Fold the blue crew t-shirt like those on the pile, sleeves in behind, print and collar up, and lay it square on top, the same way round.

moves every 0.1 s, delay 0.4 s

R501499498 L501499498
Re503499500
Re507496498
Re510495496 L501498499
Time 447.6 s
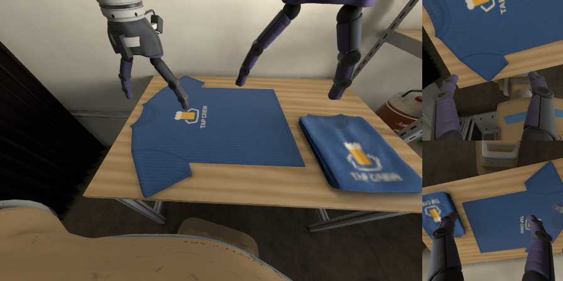C552 R534533305500600500404500527126t500426646i500574647e550479249 L471553323500600500596500473126t500575646i500426647e424480292 E516551

Re510495495
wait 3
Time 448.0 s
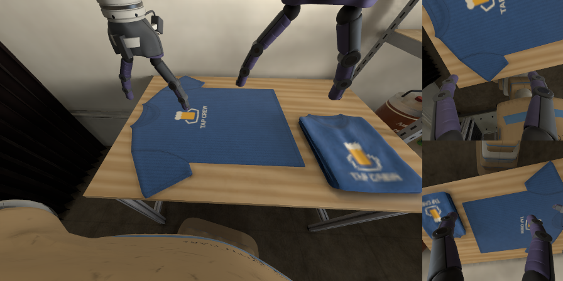C552 R534534305501600499404501527126t500426646i500574647e552479248 L471553323500600500596500473126t500575646i500426647e424480292 E516551

B499501506
B497502520
B494504538
B491505551
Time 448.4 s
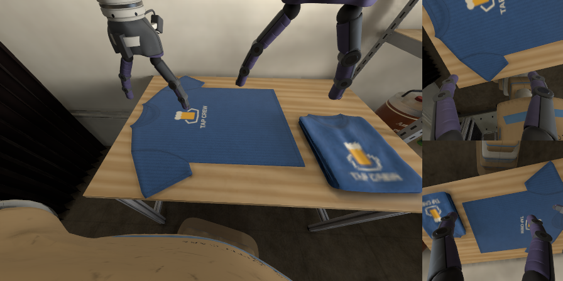C552 R534533305501600500404501527126t500426646i500574647e554477247 L471553323500600500596500473126t500575646i500426647e424480292 E516551

B490505557
B491505553
B493504542
B495503525
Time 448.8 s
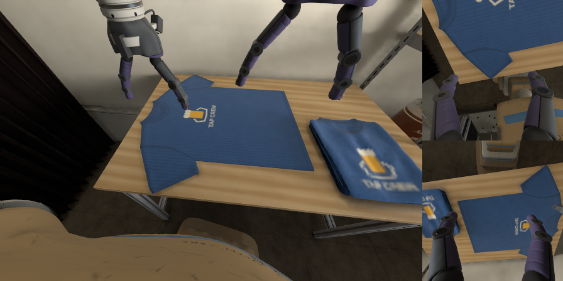C552 R534533305500600500404500527126t500426646i500574647e555477246 L471553323500600500596500473126t500575646i500426647e425480294 E516551

L502499499
hold
hold
R500498498 L500497498 B500500500
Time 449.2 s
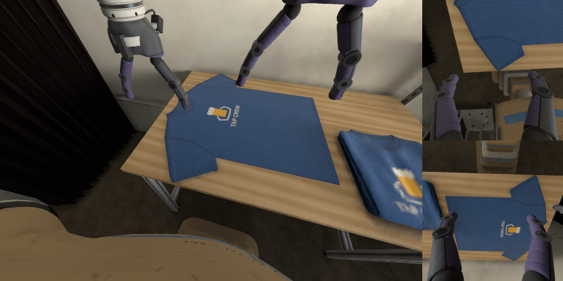C552 R534533305501600500404501527126t500426646i500574647e555477247 L471553323500600500596500473126t500575646i500426647e424480293 E516551

R500493498e498496501 L500493498e500497503
R500488498e498491502 L500488498e500493506
R501483498e498485502 L501483498e501488506
R501479498e497482501 L501478499e502484505
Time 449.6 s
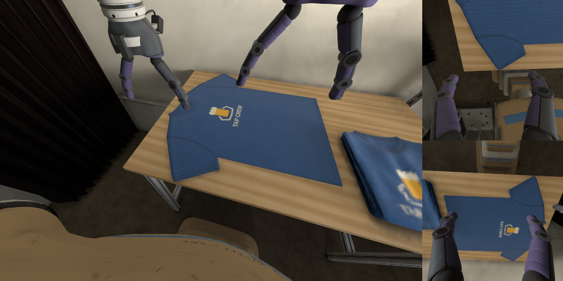C552 R534533305500600500404500527126t500426646i500574647e554477247 L471553323500600500596500473126t500575646i500426647e424480292 E516551

R501474498e495481500 L501474499e503482503
R500473498e494481500 L501473498e503481502
R500477498e496482501 L500477498e502482502
R501479499e498482502 L501479499e502482503
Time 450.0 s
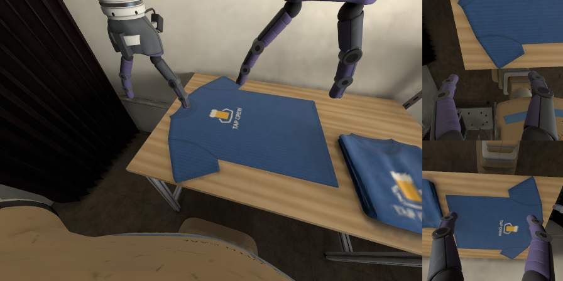C552 R534533306500600500404501527126t500426646i500574647e554478247 L471552324500600500596500473126t500575646i500426647e424482294 E516551

R501479499e499481502 L501479499e502482503
R501479498e499481501 L501478498e501482503
R501478498e498481501 L501477498e501481502
R501477498e498481502 L501477499e502480501
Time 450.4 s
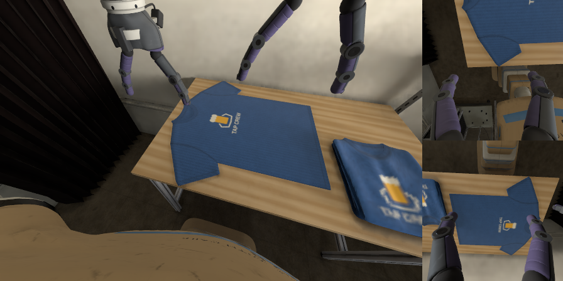C552 R534532307500600500404501527126t500426646i500574647e552479248 L471551325500600500596500473126t500575646i500426647e424483296 E516551

R501478498e498481502 L501477499e502480501
R501478499e499481502 L501478498e502480501
R501478499e499481502 L501478498e501480500
R501480498e499481502 L501479498e501480500
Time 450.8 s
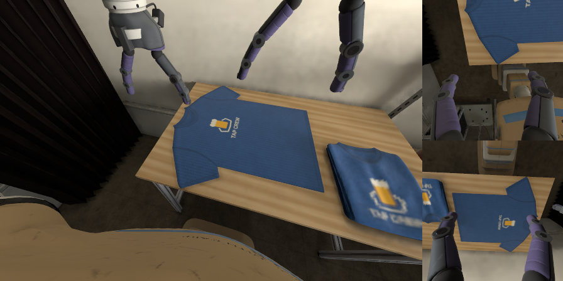C552 R535531308500600500404501527126t500426646i500574647e552479248 L472551326500600500596500473126t500575646i500426647e425484297 E516551

R501480498e500481502 L501480499e501480501
R501478498e499480501 L500478499e501480501
R501478498e499481502 L500478498e501480501
R501479498e499481502 L501479498e501480501
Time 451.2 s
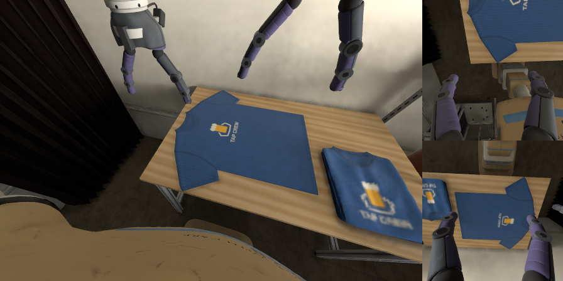C552 R535532308500600500404501527126t500426646i500574647e552479249 L472551326500600500596500473126t500575646i500426647e425484298 E516551

R501480498e500480502 L501479498e501480501
R501483499e502480503 L501482499e500481503
R501487499e503484504 L501487499e500486504
R501493498e501492503 L501493498e500493502
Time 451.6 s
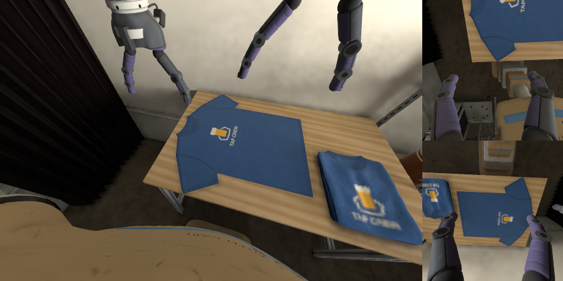C552 R535532309500600500404501527126t500426646i500574647e552478249 L472551327500600500596500473126t500575646i500426647e425483298 E516551

Re499499501
hold
hold
hold
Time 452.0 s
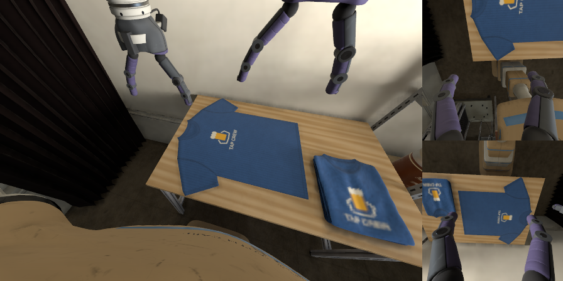C552 R535534309500600500404501527126t500426646i500574647e553479250 L472553327500600500596500472126t500575646i500426647e425484299 E516551

hold
E490504
E469512
E446520
E438523
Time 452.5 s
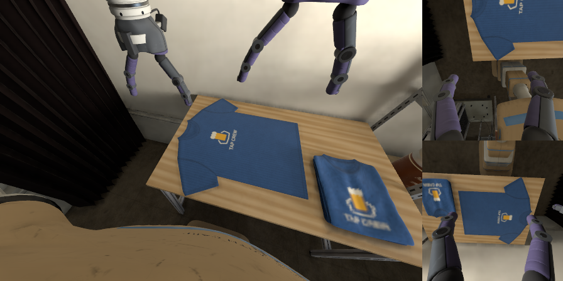C552 R535534309500600500404501527126t500426646i500574647e553479250 L472553327500600500596500473126t500575646i500426647e425484299 E516551

E452518
hold
hold
hold
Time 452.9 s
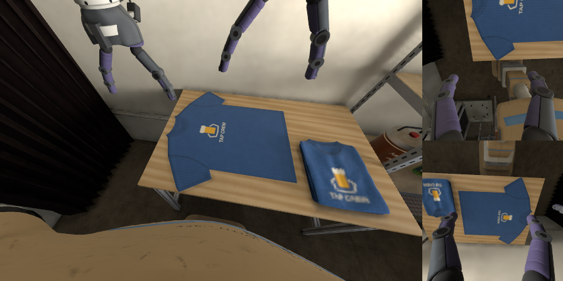C555 R524533313501600500401501513126t500426646i500574647e550478258 L459552322500600500599500486126t500575646i500426647e417483288 E508554

hold
hold
hold
R506506501500497500500t500501500i500499500 L500504501500497500500t500499500i500501500e500501502
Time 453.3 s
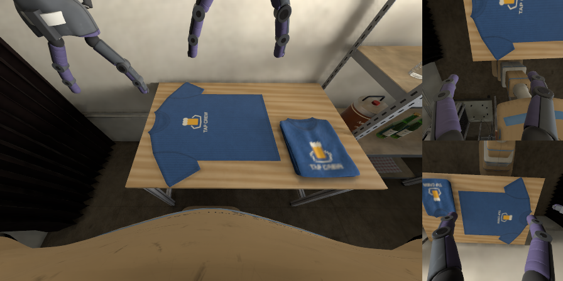C558 R514532316501600500400501501126t500426646i500574647e547477264 L448551317500600500600500499126t500575646i500426647e410482277 E500557

R511514504500494500500t500504501i500494502 L499511504500494500500t500496501i500506502e499502502
R515519506500492500500t500503500i500498500 L498515506500492500500t500497500i500503500e499503503
R516521506500491500500t500506502i500491503 L497517506500491500500t500494502i500510503e498504504
R517524506500490500500t500502499i500499499 L496519507501490500500t500498499i500501499e498505505
R519526507501489500500t500505501i500492502 L496522508501489500500t500495501i500508502e498506507
R520529509501488501500t500501499i500501498 L496523508500488500500t500499499i500499498e498509511
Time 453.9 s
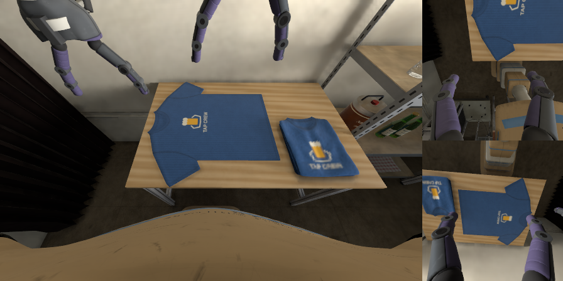C558 R516535317501600500400501496126t500427646i500572647e550477266 L447554318500600500600500504126t500573646i500428647e410483278 E500557

R521530509500487501500t500504501i500494501 L495524509500487500500t500495501i500508501
R523532510500487500500t500513502i500481502 L495526510501486500500t500498499i500499498
R523533510501487500500t500503499i500499498 L495527510501486500500t500495501i500506501
R524535510501485500500t500500498i500503497 L494529511501486500500t500486502i500519502
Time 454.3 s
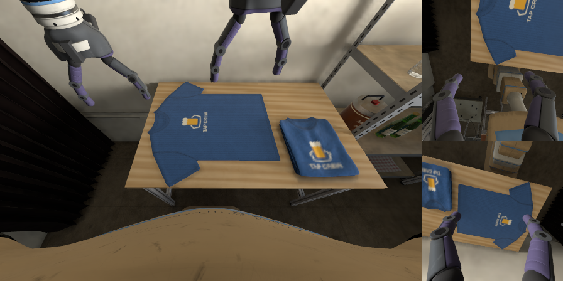C558 R523546321501600500402501481117t500432647i500566648e560477273 L445563322500600500598500519117t500568647i500434648e409485279 E500557

R524535511500485500500t500499499i500501499e517517520 L494529511501485500500t500497499i500502499
R525537512500485500500t500513501i500481501e519523524 L493530511501484500500t500501498i500498498
R526539512501484500500t500505499i500497499e522528526 L493531512501484500500i500496498
R527539512501484500500t500502499i500501499e522531525 L494532513501484500500t500490501i500515500e498527517
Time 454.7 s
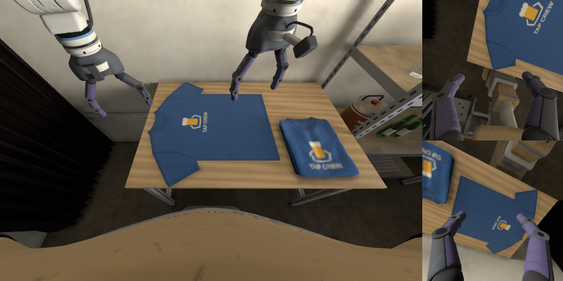C558 R532561325500600500408500461096t500442648i500554649e570481280 L443575326500600499592500539109t500563647i500438648e407491286 E500557

R526539511501484500500t500505499i500496499e519531522 L494532512500484500500t500494500i500503499e498529517
R526539512501484500500t500501500i500500499e518534520 L493532511500484500500t500496500i500501500
R527539512501483499500t500503500i500492500e517535518 L493532512501484500500t500492499i500507499
R526538512501484499500t500512500i500481499e515536516 L493531512501484500500t500499499i500501499
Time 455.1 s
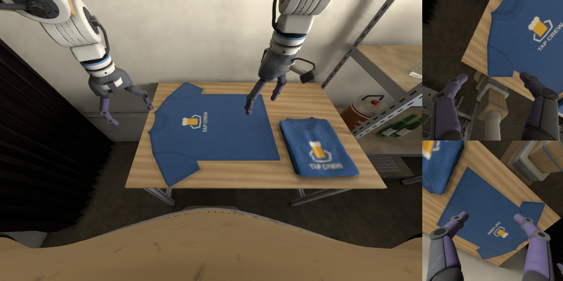C558 R542578331500600500419500441084t500447647i500548648e579490289 L440589332500600500581500559100t500559646i500444647e406500292 E500557

R526539511500484500500t500503500i500495500e513534513 L493532512501484500500t500498499i500502499
R525539511500484500500t500511499i500487498e511535511 L493531512501484501500t500501500i500502500
R524537512501484500500t500499500i500507500e509533509 L494530511501484500500t500494500i500512499
R523535511501485500500t500499500e507532507 L494529511501485500500t500496500i500502500
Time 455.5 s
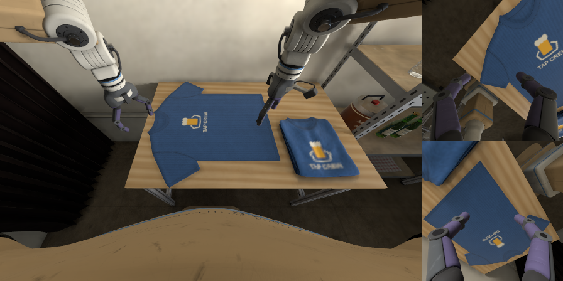C558 R552593336500600500434500425084t500449646i500549647e587504297 L437602337500600499566501575087t500552647i500449647e406511298 E500557

R523534510501486500500t500499500i500506500e505531506 L494528510501486500500t500493500i500509500
R522532510501487500500e503531505 L494526510501487500500t500498500i500498500
R521531510501487500500t500500499e500529504 L494525510501487500500t500497500i500508500e510530506
R519529508501488500500t500505500i500492500e497527503 L495523509501488500500t500498500i500499500
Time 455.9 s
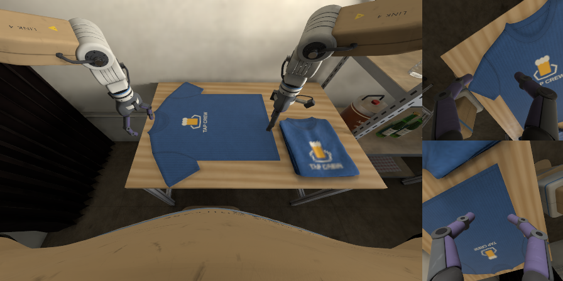C558 R563611341500600499454499411061t500458646i500536646e593518302 L434616343500600499546501589078t500549646i500455647e407522302 E500557

R518527508501488500500t500504500i500496500e495526503 L494523507501488500500t500496500i500501500
R516525508501489500500t500508500i500489499e492526502 L495520507501489500500i500498500
R514522506501490499500t500502500i500499500e490525503 L496518506501491500500t500499500i500501500
R513519505501491500500 L496515506501492501500t500497500i500506500
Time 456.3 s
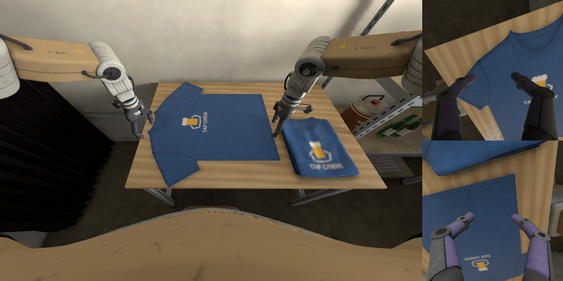C558 R574628347500600499476499403068t500457646i500542646e595531304 L431630349500600499524500597065t500543646i500462646e410533305 E500557

R511516504501493500500 L497513504500493501500t500499500i500501500
R506508502 L499507501500496500500t500499500i500499500
R501501499
L499498498
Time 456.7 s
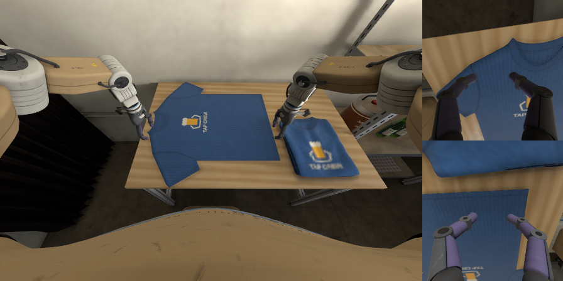C558 R580638351500600499491499400054t500463646i500534646e593542304 L429639352501600500509500600061t500539646i500462646e414542306 E500557

L499498498501500500500
L500498498
hold
hold
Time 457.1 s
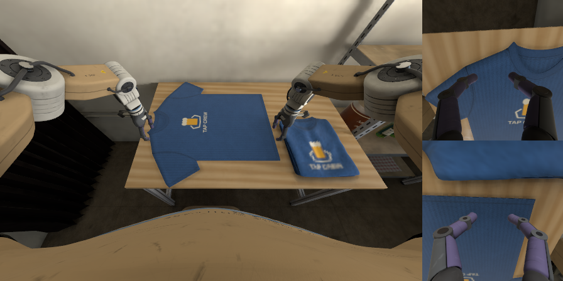C558 R584644353500600500499500400057t500463646i500537646e592546305 L428644354500600499501501600058t500538646i500464646e417546306 E500557

hold
R500498497 L500498497
R500497496 L500497496
R500497496 L499497496
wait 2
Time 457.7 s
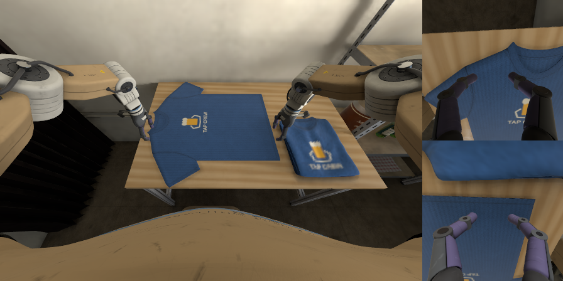C558 R584644353500600500499500400057t500463646i500537646e592545305 L428644354500600500501500600058t500538646i500463646e417546306 E500557

hold
R500504497 L501503497
R500509496 L501509496
R500512496 L501512496
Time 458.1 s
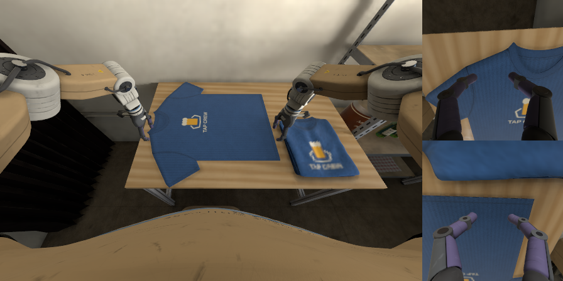C558 R584644352500600500499500400057t500463646i500537646e593545304 L428644354500600500501500600058t500538646i500463646e416545306 E500557

R500513497 L500513496
R500514496 L500514496
R500514496e490520499 L501515497
R500513497 L501513497
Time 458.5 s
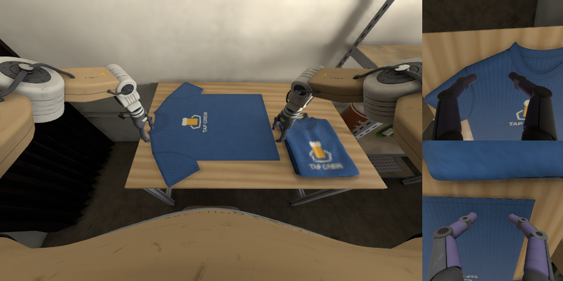C558 R584647352500600500499500400057t500463646i500537646e592547304 L428647353500600500501500600058t500538646i500463646e417547306 E500557

R501512496 L500512497
R500510497 L500509497
R499508497 L500508497
R500506497 L500507498
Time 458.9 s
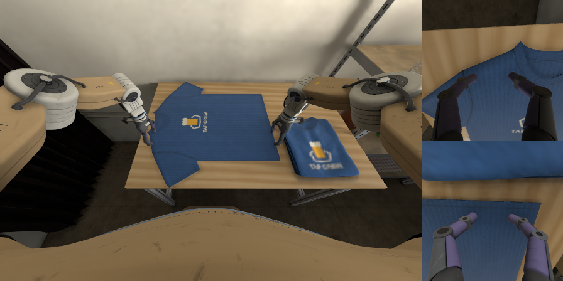C558 R584654351500600500499500400057t500463646i500537646e590553304 L428653353500600500501500600058t500538646i500463646e419552306 E500557

R500505498 L500506498
R500504498 L500503497e510512498
R500502497 L500502497e509510498
R500502496 L499501497
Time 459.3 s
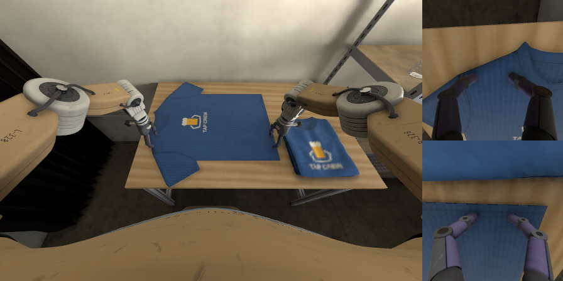C558 R584658351500600500499500400057t500463646i500537646e587558304 L428658353500600500501500600058t500538646i500463646e422556306 E500557

L500501497
R500502497i500500501 L500501497
hold
hold
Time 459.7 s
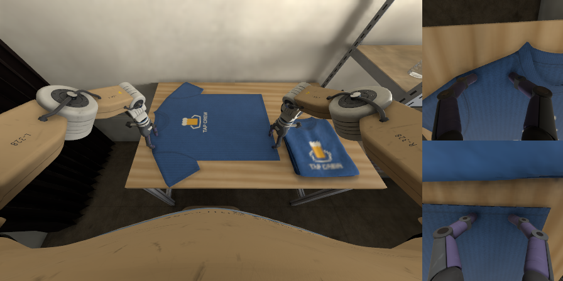C558 R584660352500600500499500400058t500463646i500537646e585560304 L428660353500600500501500600059t500538646i500463646e425560305 E500557

Lt500499500i500501501
Rt500506499i500491499 Lt500493499i500509499
Rt500512498i500482497 Lt500487498i500518497
Rt500516497i500477495 Lt500484497i500523495
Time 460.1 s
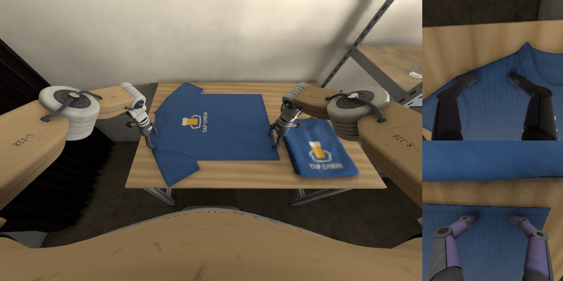C558 R584660352500600500499500400058t500463646i500537646e584561304 L428660353500600500501500600059t500538646i500463646e425560305 E500557

Rt500511499i500485498 Lt500489498i500515497
Rt500506500i500494500 Lt500494500i500506500
Rt500503501i500500502 Li500500502
Rt500501501i500502502 Lt500499501i500497502
Rt500500502i500503502 Li500498502
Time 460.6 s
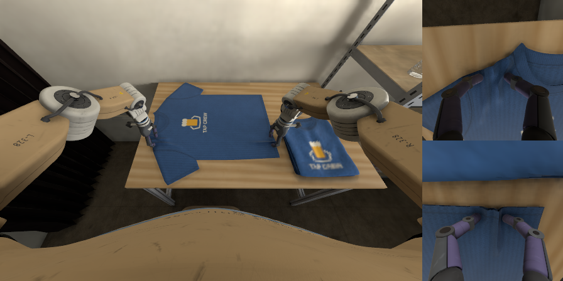C558 R584661352500600500499500400032t500473644i500522643e584561304 L428661353500600500501500600032t500526644i500478644e425560305 E500557

Rt500497502i500506502 Lt500503502i500495502
Rt500491502i500511502 Lt500508502i500490502
Rt500488501i500514502 Lt500511502i500486502
Rt500488502i500514502 Lt500512501i500487501
Rt500490501i500512501 Lt500510501i500488501
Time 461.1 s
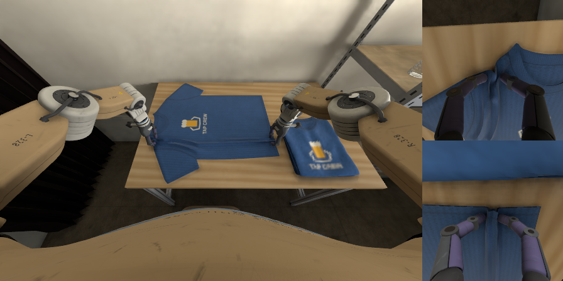C558 R584661352500600501499501400021t500479644i500517644e584560303 L428661353500600501501499600023t500521644i500482644e425560305 E500557

Rt500492501i500511502 Lt500508501i500490501
Rt500493501i500510502 Li500492501
Rt500498500i500504501 Lt500502500i500497501
Rt500507499i500492499 Lt500492499i500511499
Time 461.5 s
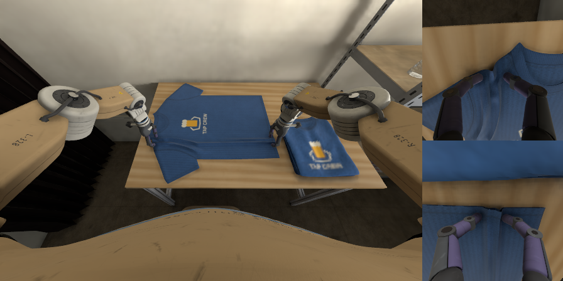C558 R584660352500600501499501400039t500471645i500526645e584560304 L428660354500600501501499600041t500530646i500473646e425560305 E500557

Rt500515497i500481496 Lt500483496i500524494
Rt500521495i500471492 Lt500476493i500534488
Ri500479494 Lt500483495i500524492
Rt500507500i500491499 Lt500493500i500508500
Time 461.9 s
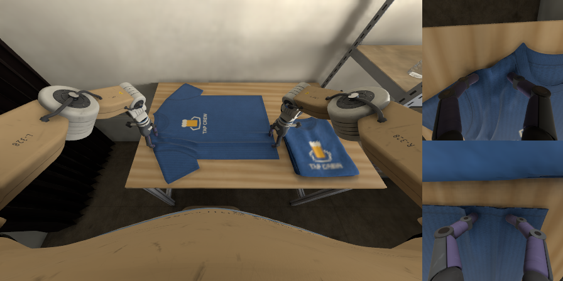C558 R584660352500600500499500400050t500465646i500532646e584560304 L428660354500600500501500600052t500535646i500466646e425560305 E500557

Ri500501503 Lt500499502i500498504
Rt500499503i500505504 Lt500500502i500496504
Ri500504503 Lt500501502i500496503
Rt500495502i500507502 Lt500504502i500493503
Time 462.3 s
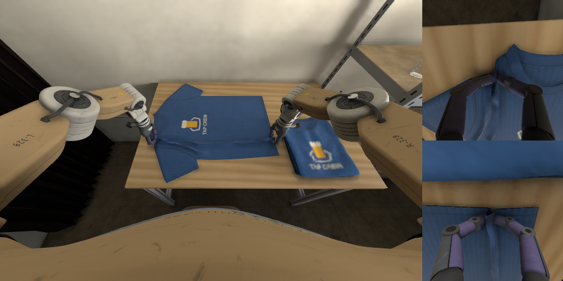C558 R584661352500600500499500400007t500485641i500508640e584561303 L428661353500600500501500600004t500514641i500494638e425560305 E500557

Rt500489503i500513503 Lt500510502i500486503
Rt500486503i500517503 Lt500514502i500483503
Rt500486503i500516503 Lt500513502i500484502
Rt500488502i500514502 Lt500511502i500487502
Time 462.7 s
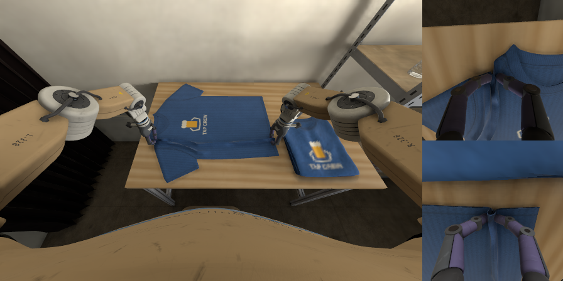C558 R584661352500600500499500400008t500486643i500510643e584561303 L428661353500600500501500600008t500514644i500490643e425560305 E500557

Rt500490502i500512502 Lt500508501i500489501
Rt500491501i500510501 Lt500507501
Rt500497501i500504501 Lt500503501i500497501
Rt500506499i500492499 Lt500492499i500512498
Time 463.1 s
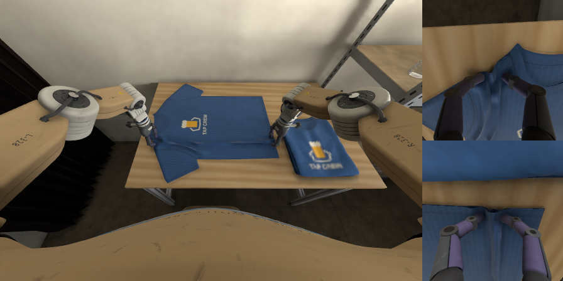C558 R584660352500600500499500400032t500475645i500524645e584560304 L428660353500600500501500600035t500526645i500475646e425560305 E500557

Rt500515496i500479495 Lt500481495i500526492
Rt500523492i500468488 Lt500474491i500537485
Rt500519494i500474490 Lt500481494i500525490
Rt500508499i500490498 Lt500494500i500507500
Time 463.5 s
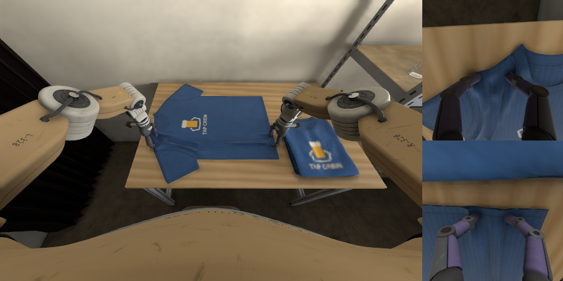C558 R584660352500600500499500400044t500469646i500530646e584560304 L428660354500600500501500600046t500531646i500470646e425560305 E500557

Rt500502502i500499502 Lt500498501i500500503
Rt500500502i500502503 Lt500499501i500498503
Rt500499502 Lt500500501i500498502
Rt500496502i500505503 Lt500502501i500495502
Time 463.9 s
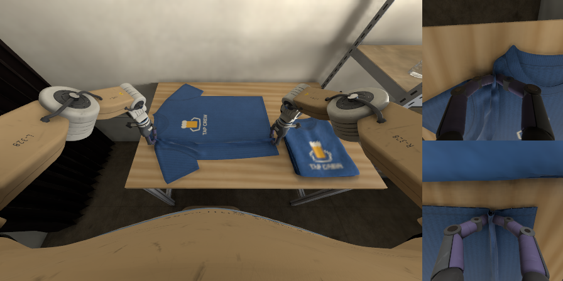C558 R584661352500600500499500400001t500488641i500506639e584561303 L428661353500600500501500600002t500512641i500495639e425560305 E500557

Rt500491502i500511503 Lt500508502i500489503
Rt500487503i500515503 Lt500512502i500485503
Rt500488503i500515503 Lt500512503i500487503
Rt500489503i500513503 Lt500510503i500490502
Rt500491502i500511502 Lt500508502i500492501
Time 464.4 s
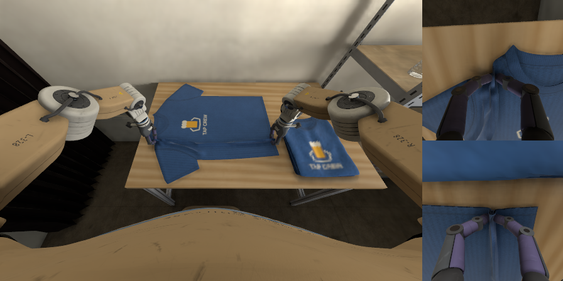C558 R584661352500600500499500400004t500488643i500509643e584561303 L428661353500600500501500600005t500513643i500491643e425560305 E500557

Rt500492502i500510502 Lt500507501i500493501
Rt500497501i500504501 Lt500503501i500498501
Rt500506499i500492499 Lt500494499i500509498
Rt500514496i500479494 Lt500486496i500520494
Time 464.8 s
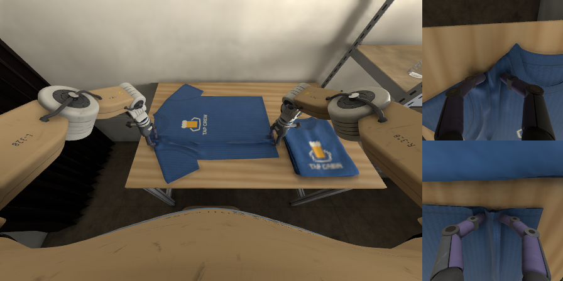C558 R584660352500600500499500400026t500478645i500521645e584560304 L428660353500600500501500600028t500523645i500478646e425560305 E500557

Rt500521492i500470488 Lt500479492i500529488
Rt500515495i500478491 Lt500486495i500520492
Rt500506500i500493499 Lt500495500i500506499
Rt500502501i500498501 Lt500498502i500501502
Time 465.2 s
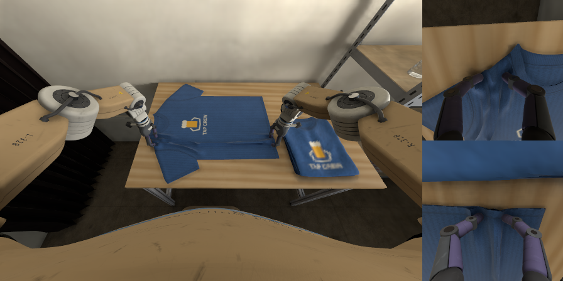C558 R584660352500600500499500400033t500475646i500525646e584560304 L428660354500600500501500600035t500526646i500475646e425560305 E500557

Rt500500501i500500501 Lt500500501i500499502
Rt500500501i500500501 Lt500500501i500499502
Rt500498502i500503502 Lt500502501i500497501
Rt500494503i500508503 Lt500506502i500492502
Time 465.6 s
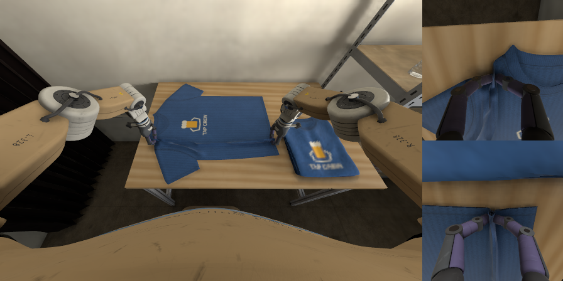C558 R584661352500600500499500400001t500489642i500507641e584561303 L428661353500600500501500600002t500512642i500493641e425560305 E500557

Rt500491503i500511503 Lt500509502i500489502
Rt500490503i500511503 Lt500509502i500491502
Rt500490502i500511502 Lt500509502i500493502
Rt500490502i500510502 Lt500507502i500494502
Rt500491502i500509502 Lt500506502
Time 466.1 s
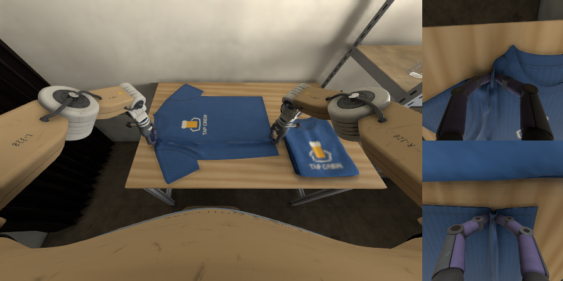C558 R584661352500600500499500400005t500488644i500510644e584561304 L428661353500600500501500600008t500513644i500488644e425560305 E500557

Rt500496502i500505502 Lt500503501i500497501
Rt500506499i500491498 Lt500495499i500508498
Rt500516495i500478492 Lt500488496i500518493
Rt500523490i500468484 Lt500483494i500525489
